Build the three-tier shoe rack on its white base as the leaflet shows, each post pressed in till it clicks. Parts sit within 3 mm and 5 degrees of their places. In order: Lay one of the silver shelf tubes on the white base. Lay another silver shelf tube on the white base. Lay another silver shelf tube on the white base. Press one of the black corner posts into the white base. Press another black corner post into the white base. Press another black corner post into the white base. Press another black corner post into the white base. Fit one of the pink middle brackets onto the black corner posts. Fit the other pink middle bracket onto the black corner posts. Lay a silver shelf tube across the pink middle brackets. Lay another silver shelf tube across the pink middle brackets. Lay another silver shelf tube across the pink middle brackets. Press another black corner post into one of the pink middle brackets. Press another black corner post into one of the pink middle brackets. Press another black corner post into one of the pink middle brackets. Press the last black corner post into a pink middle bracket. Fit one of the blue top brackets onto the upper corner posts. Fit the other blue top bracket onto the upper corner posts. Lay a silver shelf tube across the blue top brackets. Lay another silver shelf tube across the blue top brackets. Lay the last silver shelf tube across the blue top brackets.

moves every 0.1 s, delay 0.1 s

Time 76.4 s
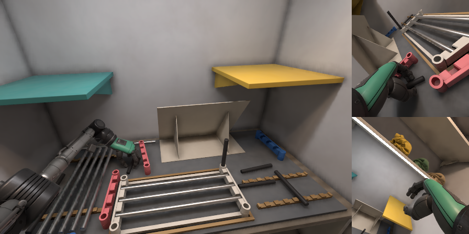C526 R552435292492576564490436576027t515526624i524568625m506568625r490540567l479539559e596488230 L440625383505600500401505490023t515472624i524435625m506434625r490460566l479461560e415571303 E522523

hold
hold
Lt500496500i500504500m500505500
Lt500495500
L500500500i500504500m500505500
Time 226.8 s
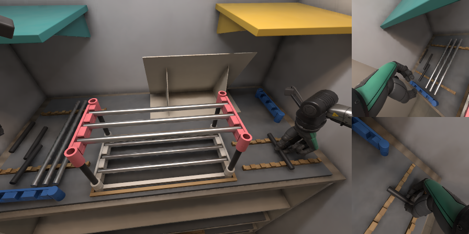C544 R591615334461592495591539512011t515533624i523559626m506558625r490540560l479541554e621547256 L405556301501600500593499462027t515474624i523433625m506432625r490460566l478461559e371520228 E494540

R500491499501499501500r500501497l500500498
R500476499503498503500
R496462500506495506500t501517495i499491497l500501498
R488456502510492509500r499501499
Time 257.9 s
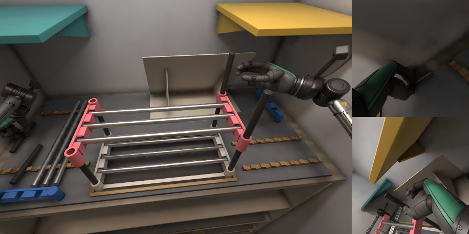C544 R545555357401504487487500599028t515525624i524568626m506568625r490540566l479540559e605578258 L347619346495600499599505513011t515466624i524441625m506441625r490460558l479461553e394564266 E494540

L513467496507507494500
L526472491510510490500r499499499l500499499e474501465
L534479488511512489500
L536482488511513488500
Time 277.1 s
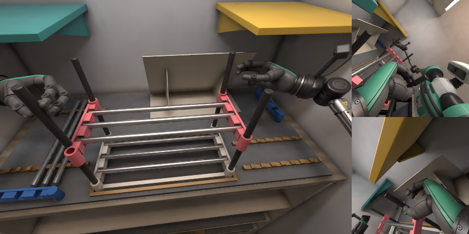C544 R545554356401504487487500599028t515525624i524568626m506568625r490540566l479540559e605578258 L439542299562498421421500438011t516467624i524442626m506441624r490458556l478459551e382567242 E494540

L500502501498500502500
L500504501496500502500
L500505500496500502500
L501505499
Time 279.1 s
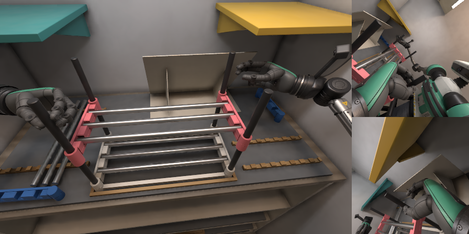C544 R545554356401504487487500599028t515525624i524568626m506568625r490540566l479540559e605578258 L439549299562496421421495438009t515465624i524442626m505441624r490458557l478459552e382568240 E494540

L500511500l500500499
L500512500i493532482m498527483
L499514500
L499515501t507448462i492532482m498526483
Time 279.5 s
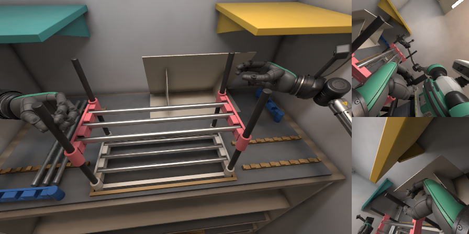C544 R545554357401504487487500599028t515525624i524568626m506568625r490540566l479540559e605578258 L439552299562496421421497438009t518465624i525441626m507441625r490457556l478459551e382570241 E494540

L499516501
L499515501
L499512501
L499508501
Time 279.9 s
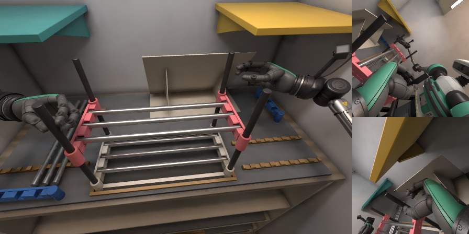C544 R545554357401504487487500599028t515525624i524568626m506568625r490540566l479540559e605578258 L439553299562496421421498438009t522465624i526441626m506441624r490457556l478459551e383570240 E494540

L499504501
L498501501
L498499501
hold
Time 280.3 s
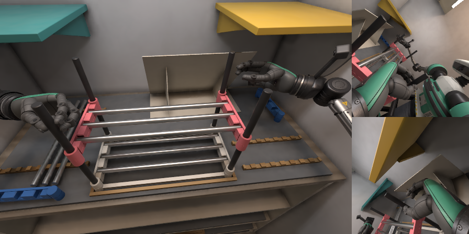C544 R545554356401504487487500599028t515525624i524568626m506568625r490540566l479540559e605578258 L439552299562496421421497438009t520465624i525441626m506441624r490457556l478459551e383570240 E494540

hold
hold
L500500500500500500500
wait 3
L500500500500500500500
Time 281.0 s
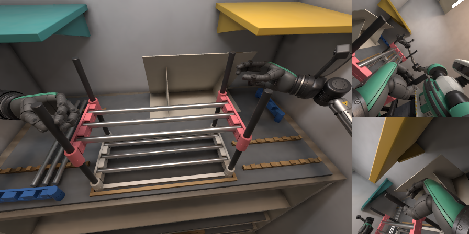C544 R545554356401504487487500599028t515525624i524568626m506568625r490540566l479540559e605578258 L439552299562496421421497438009t520465624i525441626m505441624r490457556l478459551e383570240 E494540

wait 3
R511505504498503497500t500497500i499503500m500503500 Lt503460477i494523489m500519489
R523511508495507494500 Lt501487496i498507498m500506498
R535517513492510491500 Lt500501500i499499500m501500500
R542521515490511490500 L499499502i499498500m502499500
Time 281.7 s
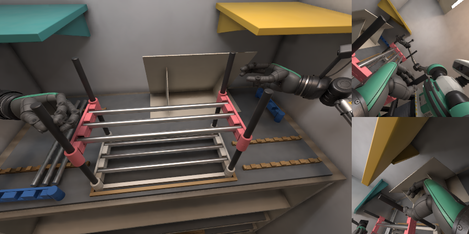C544 R549556358401508491491504600032t515523624i523570626m506570625r490540566l479540559e607576257 L439552299562496421421497438010t520466624i526442626m503441625r490457556l478459551e383570240 E494540

R545524517490511490500 L491496512499500501500t500501499i500498499m501498499
R544525518490512490500 L484489522500499501500t500501499i500498499m500498499
R537524517490513490500 L489472516502496502500t499505500i499493500m500494500r500501502l500501501
R531523514490514489500 L500454500504493504500t497507501i499492500m501492501r500502503l501501504
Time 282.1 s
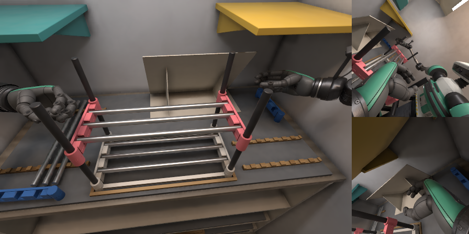C544 R569567367403523507511518598034t515522624i523571626m506571625r490540566l479540559e612569256 L435549304563497422422496438016t520468624i525438625m505438624r490457556l478459551e384569244 E494540

R524522510491515490500 L510444485506491505500t496505501i499495500m501495501r500503504l501501503
R519521507492515490500 L514442479506490504500m501499501r500501506l501501505e490489488
R514521507492515490500 L514443479504492502500e498498497
R511521508492516490500 L512444483501494501500t499500500r500500504l500500503e503501508
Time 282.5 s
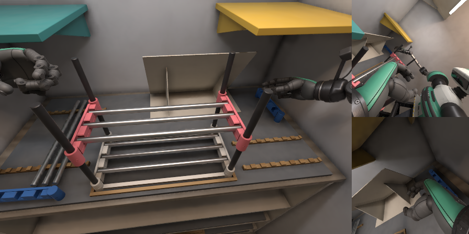C544 R578577372410538522534527590034t515522624i523571626m506571625r490540566l479540559e617561255 L439528300571507430430496428028t516474625i524432626m506432626r490460562l479460556e380563242 E494540

R509520508492516490500 L509443487499498500500l500500502e505497518
R510518508492515490500 L505442489497501498500r500500502e508494526
R511514508492514489500 L500444489495505495500l500500501e512493532
R512514508491514489500 L495454489493508494500e517498533
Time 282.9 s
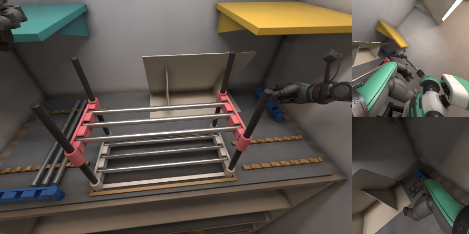C544 R583585376423553536556529578034t515522624i523571626m506571625r490540566l479540559e620553255 L442504294573505431432496427027t515474625i524432626m506432626r490460565l478461559e381562248 E494540

R513512509491514489500 L488489490494510495500e515510517
R514511510490514488500 L482525492497510497500l501501501
R513509511490513487500 L481543495498508498500
R513506511490512487500 L484539496
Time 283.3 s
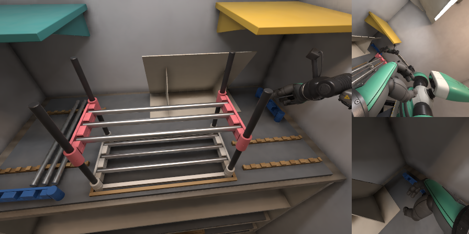C544 R589591380441569541574527561034t515522624i523571626m506571625r490540566l479540559e617555260 L437503289563496423422496437027t515474625i524432626m506432626r490459566l479461560e386565255 E494540

R515506512489511488500 L492524498
R517506512489511488500 L498509499
R517506512489511487500
R516505512489511487500
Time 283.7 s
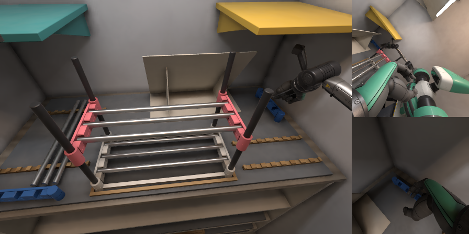C544 R596593384458582539586522547034t515522624i523571626m506571625r490540566l479540559e611559270 L434511289562495421421496439027t515474625i524432626m506432626r490459566l479461560e387570250 E494540

R514505512488511488500
R513506511489511488500
R511507510489511487500
R509509508490511488500e475490529
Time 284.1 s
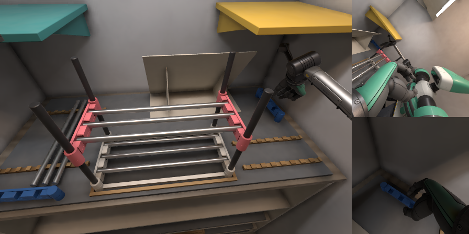C544 R603596389478593531595512530034t515522624i523571626m506571625r490540566l479540559e602559282 L434511289561495421421496439027t515474625i524432626m506432626r490459566l479461560e387570250 E494540

R504512505491510490500e478489524
R502513502494509492500e482491518
R499509500497505495500
hold
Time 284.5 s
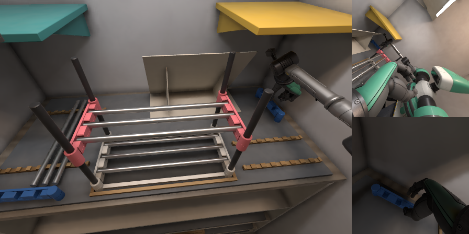C544 R606601391496598521599501515034t515522624i523571626m506571625r490540566l479540559e592555291 L434511289561495421421496439027t515474625i524432626m506432626r490459566l479461560e387570250 E494540

hold
R500500500
hold
hold
R500506500
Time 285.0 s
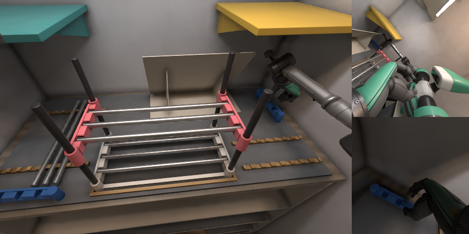C544 R606602391498598521599499513034t515522624i523571626m506571625r490540566l479540559e591555292 L434511289561495421421496439027t515474625i524432626m506432626r490459566l479461560e387570250 E494540

R500513499499500499500e500498501
R501518499e500497502
R501517500e500497501
R501516500e498499501
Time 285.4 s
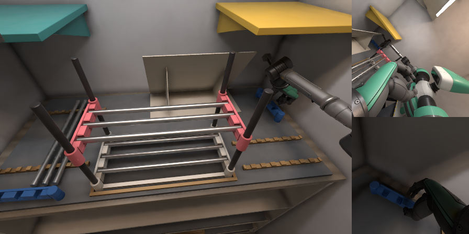C544 R606606391499598520599498513034t515522624i523571626m506571625r490540566l479540559e591555293 L434511289561495421421496439027t515474625i524432626m506432626r490459566l479461560e387570250 E494540

R500513500e498500501
R500507499e499500500
hold
R500499500
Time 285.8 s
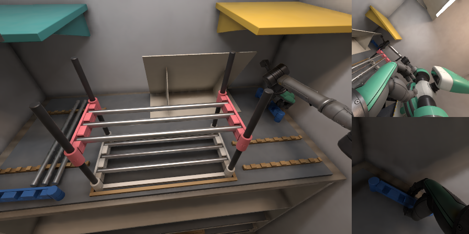C544 R607611391499598520599499513034t515522624i523571626m506571625r490540566l479540559e590555293 L434511289561495421421496439027t515474625i524432626m506432626r490459566l479461560e387570250 E494540

hold
hold
Rt500506500i500494500m500495500
hold
Rt500505500i500493500m500495500
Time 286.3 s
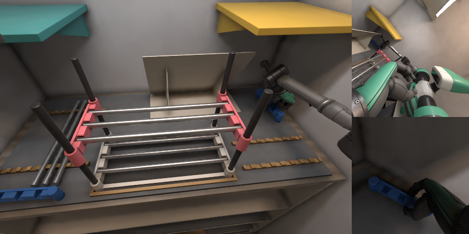C544 R607612391499598520599499513031t515524624i523570626m506570625r490540566l479540559e590555293 L434511289561495421421496439027t515474625i524432626m506432626r490459566l479461560e387570250 E494540

Rt500504500i500493500m500495500
Rt500504500i500493499m500495500
Rt500499500i500499499m500495500
Rt500504499i500496499m500499499
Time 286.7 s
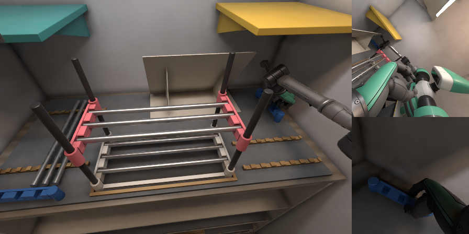C544 R607611391499598520599499513020t515528625i524563626m506563626r490540566l479540559e590555293 L434511289561495421421496439027t515474625i524432626m506432626r490459566l479461560e387570250 E494540

Rt501512497i499493498m500497498r500500498l500500499
Rt502518495i499490498m500494497r500500497l500500497
Rt502519494i498490497m500493497r500500497
Ri498489497m500492497r500500497l501501498
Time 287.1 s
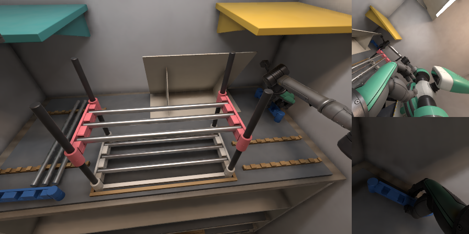C544 R607611391499598520599499513018t515529624i524562626m506562625r490540564l478540557e590555293 L434511289561495421421496439027t515474625i524432626m506432626r490459566l479461560e387570250 E494540

Rr500500497l501501498
Rm499492497r500500497l501501498
Rr500500497l500500498
hold
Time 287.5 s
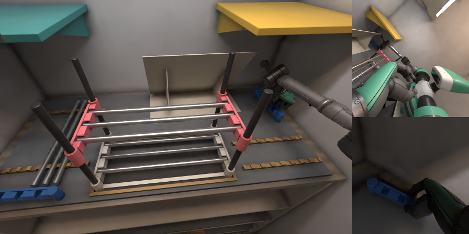C544 R607611391499598520599499513018t515529624i524561626m506562625r490540560l479541554e590555293 L434511289561495421421496439027t515474625i524432626m506432626r490459566l479461560e387570250 E494540

R500498500r500501497l500500498
R500485500
R499471497500499500500
R493467482501497500500r499501499l500501499
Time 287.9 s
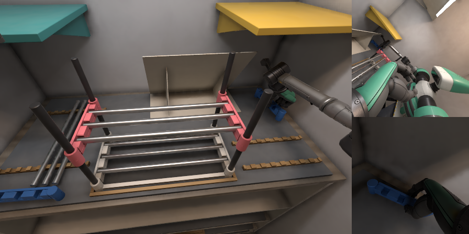C544 R607610391499598520599499513018t515529624i524562626m506562625r490541557l479541552e591554293 L434511289561495421421496439027t515474625i524432626m506432626r490459566l479461560e387570250 E494540

R485474464500496500500
R480483452500495501500
R477489448500494501500r500502499
R477493447499494501500
